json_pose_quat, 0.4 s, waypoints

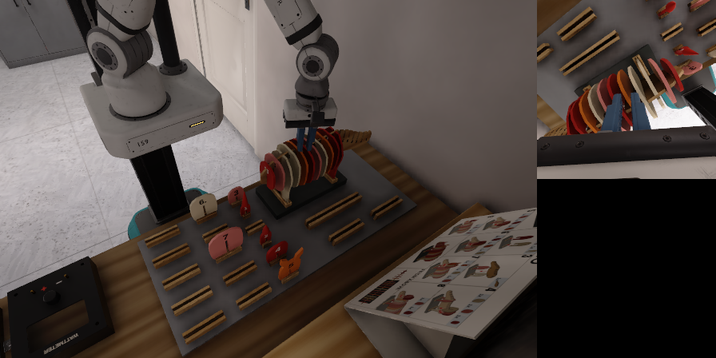R 444 283 1002, 0 0 -100, -46 -89 0, 12. Base. Camera 853 -107 1495, -55 38 -74, 55 84 3
{"arm": {"position": [0.444, 0.283, 1.002], "rotation": [0.001, -0.972, 0.234, 0.000], "gripper": 0.012}, "base": [0.000, 0.000, 0.000]}

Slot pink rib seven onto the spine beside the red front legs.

{"arm": {"position": [0.462, 0.168, 0.985], "rotation": [-0.001, -0.898, 0.441, 0.001]}}
